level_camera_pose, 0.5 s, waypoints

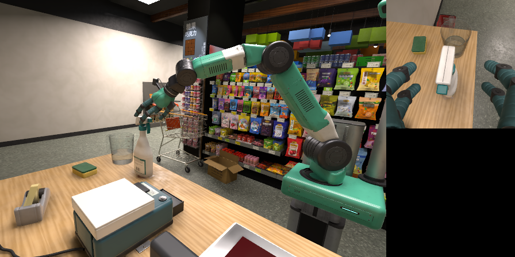R -177 142 797, -60 71 38, 53 -1 85, 98, tips 18 -57 147, 18 57 147, -18 56 147, -18 -57 147. Camera 416, 1 23 97, 100 -4 0
R456535449440571538553499585098t500500500i500500500m500500500r500500500

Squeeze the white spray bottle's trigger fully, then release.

R462530452437576514522500597098
